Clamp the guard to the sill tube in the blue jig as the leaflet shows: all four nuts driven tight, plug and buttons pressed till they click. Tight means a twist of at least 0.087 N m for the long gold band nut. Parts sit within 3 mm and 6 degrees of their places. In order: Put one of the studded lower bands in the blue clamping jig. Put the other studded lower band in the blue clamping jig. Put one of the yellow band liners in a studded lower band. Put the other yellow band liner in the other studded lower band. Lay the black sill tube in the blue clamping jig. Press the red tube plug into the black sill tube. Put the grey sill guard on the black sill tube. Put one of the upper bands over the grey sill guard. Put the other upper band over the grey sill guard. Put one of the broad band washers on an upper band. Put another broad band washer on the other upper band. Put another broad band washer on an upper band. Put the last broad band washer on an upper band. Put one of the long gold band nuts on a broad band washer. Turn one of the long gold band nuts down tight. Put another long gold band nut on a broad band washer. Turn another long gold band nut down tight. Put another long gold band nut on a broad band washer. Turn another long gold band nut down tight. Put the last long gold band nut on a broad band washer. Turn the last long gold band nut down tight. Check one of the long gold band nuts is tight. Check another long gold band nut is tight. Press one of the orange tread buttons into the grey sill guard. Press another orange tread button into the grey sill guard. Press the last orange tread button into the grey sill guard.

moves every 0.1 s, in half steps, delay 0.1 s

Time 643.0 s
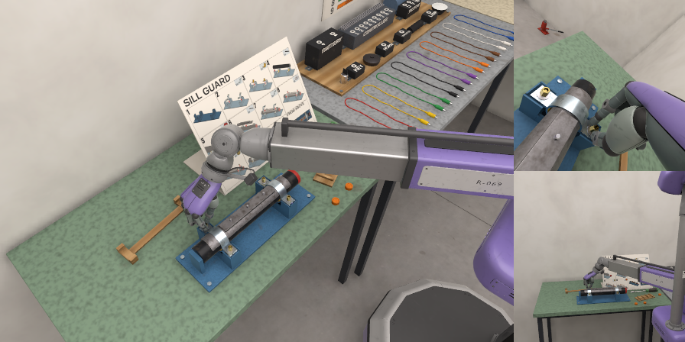C548 R468715391499600501430500429000t510539622i523556621m506536581r492530574l483532564e510663409

Rt507510496i497495498
Rt507510495i496494497
Rt507510495
Rt507510495i498492498
Rt506511495i499492498
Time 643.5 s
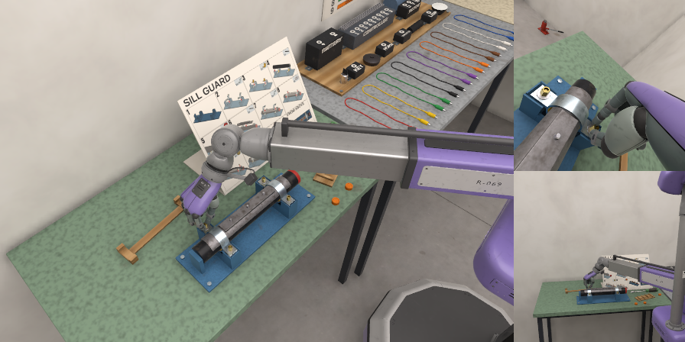C548 R468715392499600501430500429000t514539621i518559622m506535581r492530574l483532564e510663409

Rt502500499i498501500
Rt501498500i498504500
Rt501496500i499506500
Rt499497500i501505500
Rt495499499i505502499
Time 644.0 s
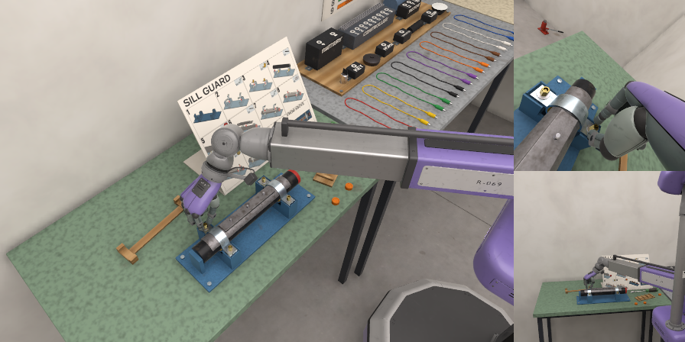C548 R468715392499600501429500429000t516536621i516564623m506534581r492530574l483532564e510663409

Rt490502499i509498499
Rt489505500i510495499
Rt493506500i507495500
Rt500508499i501493499
Rt506511498i496491498
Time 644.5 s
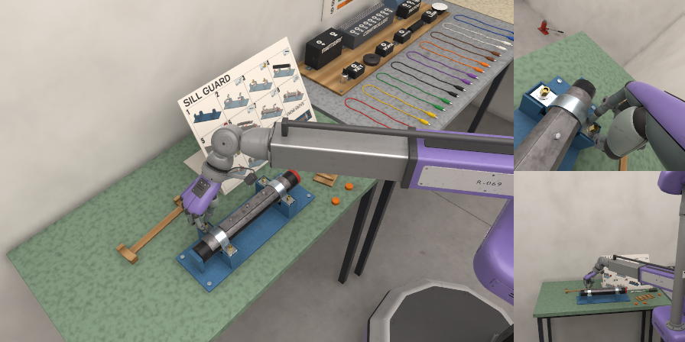C548 R468715392499600501429500429000t505538621i527560622m506535581r492530574l483532564e510663409

Rt509513497i495490497
Rt508509498i496495499
hold
Rt507509497
Rt507509496i498495498
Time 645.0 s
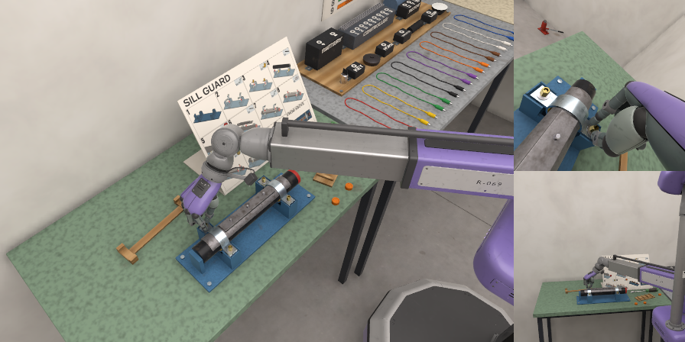C548 R468715391499600501430500429000t510540622i522556622m506536581r492530574l483532564e510663409

Rt507510496i497494498
Rt508510496
Rt508510495i497493497
hold
hold
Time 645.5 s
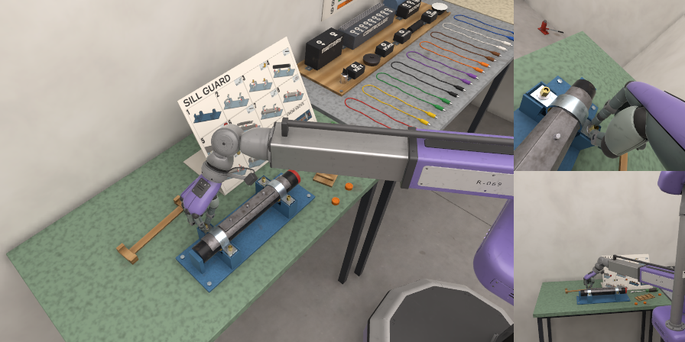C548 R468715391499600501430500429000t513539621i518559622m506535581r492530574l483532564e510663409

Rt502499499i498503500
Rt502496500i498506501
Ri499506500
Rt497497500i503504500
Rt492501500i508500500
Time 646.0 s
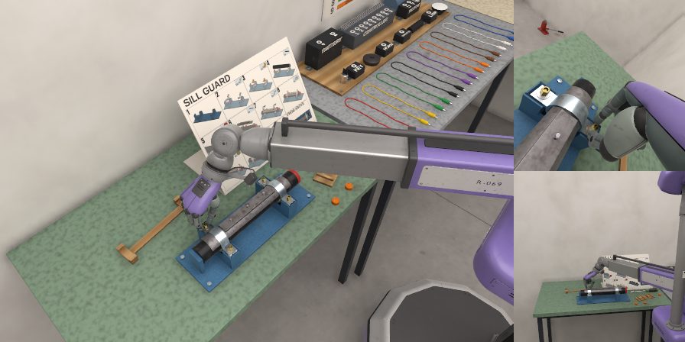C548 R468715392499600501429500429000t516536621i516564622m506534581r492530574l483532564e510663409

Rt489504500i510496500
Rt491506500i509495500
Rt497507499i503493499
Rt504510499i498492499
Rt508513497i495489498
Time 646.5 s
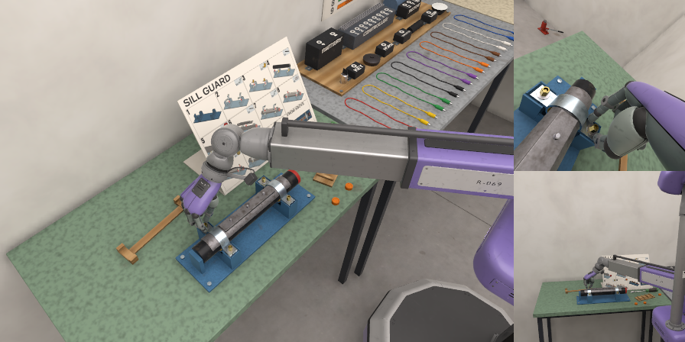C548 R468715392499600501429500429000t505538621i527559621m506535581r492530574l483532564e510663409

Rt509510498i496493499
Ri497495499
Rt507509497i497496499
Rt506510496i497496498
Rt506510495i497496498
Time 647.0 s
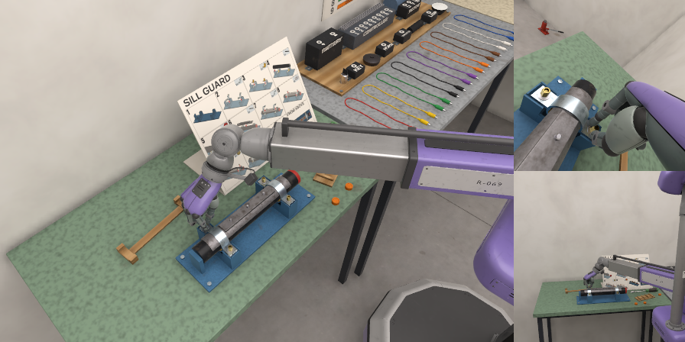C548 R468715391499600501430500429000t511539622i522555621m506536581r492530574l483532564e510663408

Rt507510495i497495498
Ri497493498
Ri497493498
Rt506511495
Rt502500499i498502500
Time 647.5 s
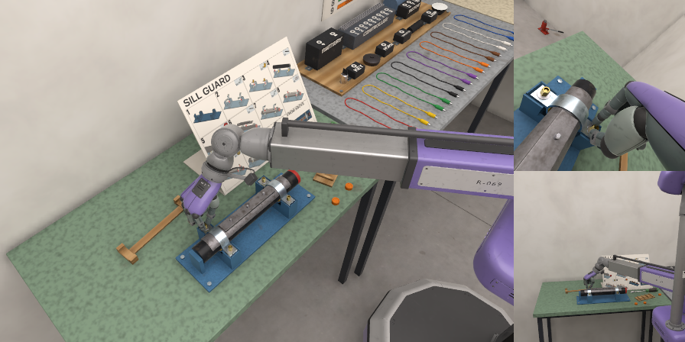C548 R468715391499600501430500429000t514539621i517559622m506535581r492530574l483532564e510663409

Rt502497499i499505500
Rt502496500i499506500
Rt499497500i501504500
Rt494499500i506501500
Rt489503500i509498500
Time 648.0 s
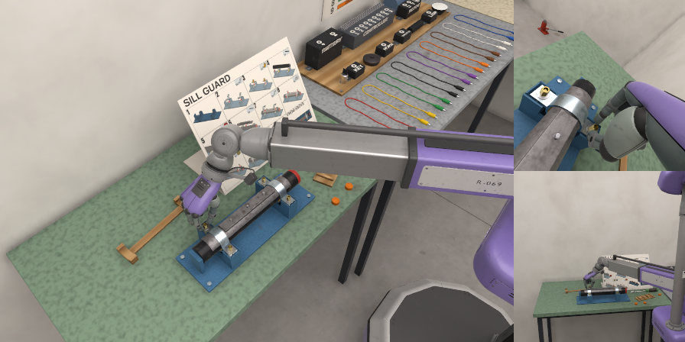C548 R468715392499600501429500429000t516535621i517565622m506534581r492530574l483532564e510663409

Rt489505500i510495500
Rt494506500i505494500
Rt501508499i500492499
Rt507512498i496490498
Rt508513497i495490497
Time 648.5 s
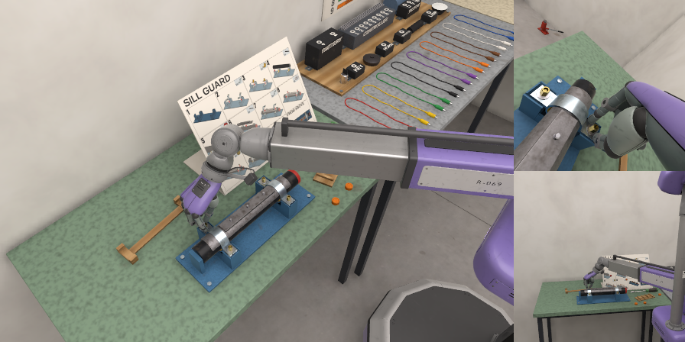C548 R468715392499600501429500429000t506539622i526557622m506535581r492530574l483532564e510663409

Rt508509498i497495499
Rt507509497i497496499
hold
Rt507510496i497495498
Rt507510495i497495498
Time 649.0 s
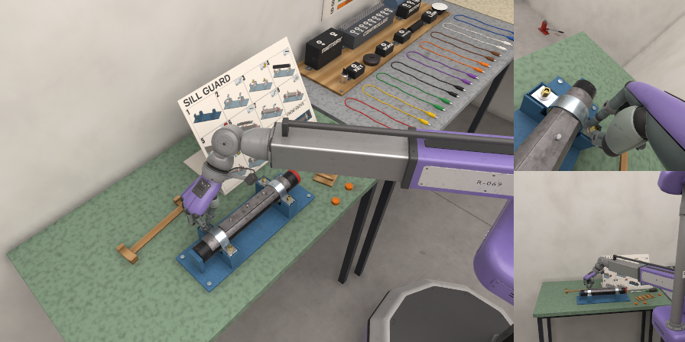C548 R468715391499600501430500429000t511539622i522556621m506535581r492530574l483532564e510663408

Ri497494498
Rt506511495i497493498
hold
Rt505511495
R501498504500502500500t502508496i499495498
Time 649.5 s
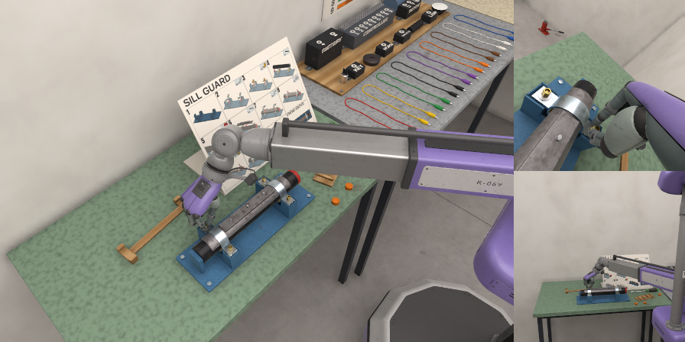C548 R468715391500600501430500429000t515539622i518558622m506534581r492530574l483532564e510663408

Rt502501498i499502499
Rt501496499i498507500
Rt501496500i499506500
Ri500504499
R502496500t499498500i501502499
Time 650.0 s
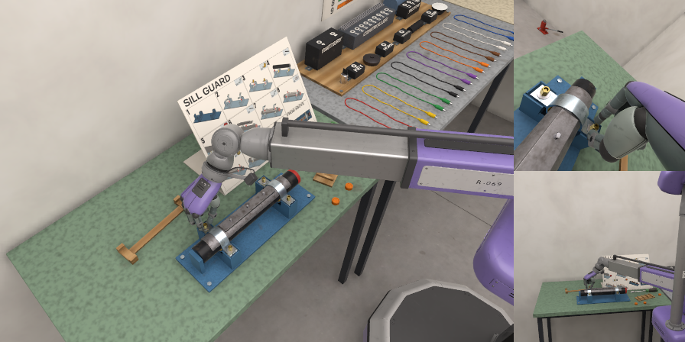C548 R468715392500600501429500430000t516536621i515564623m506534581r492530574l483532564e510663409

hold
Rt500500501i500500501
Rt500499501i499499501m500501503r500500501l500500501
Rt499498501i499499500r499501504l500501505
Ri499498500m500501503l500501505
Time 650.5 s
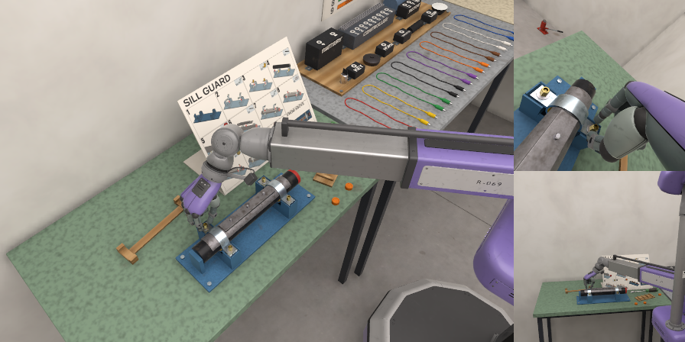C548 R468715392500600501429500430001t516534621i516565623m506535582r492530575l482532565e510663409

R502498500500506500500i500499500m500501503l500501505
R502500500498520500500i500498500m500501503l500500502
R502502500498526500500i500499500
R502500500498518500500l500500501
hold
